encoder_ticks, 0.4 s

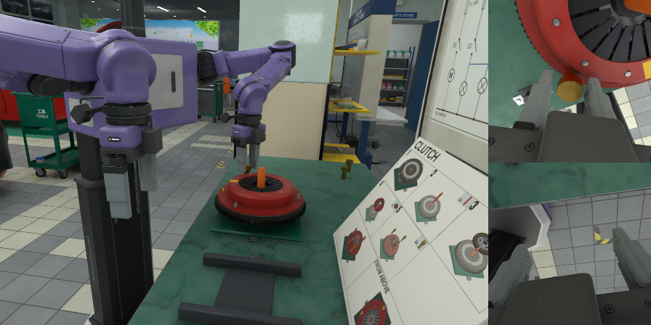R joints 134 71 46 126 -52 -96 48, 410 -280 186, 1 1 -100, 49 -87 0, 94. L joints 111 53 58 137 -68 -84 96, 335 154 115, 0 0 -100, -17 -99 0, 38. Torso joints 763. Base. Camera 823 -564 401, -54 78 -30, 81 58 4
3573,2855,2569,3480,1461,961,2596,94,3311,2649,2712,3609,1276,1090,3141,38,763,0,0,2048

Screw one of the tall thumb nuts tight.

3573,2855,2569,3480,1461,961,2596,94,3380,2618,2648,3608,1285,1146,3804,38,762,0,0,2048
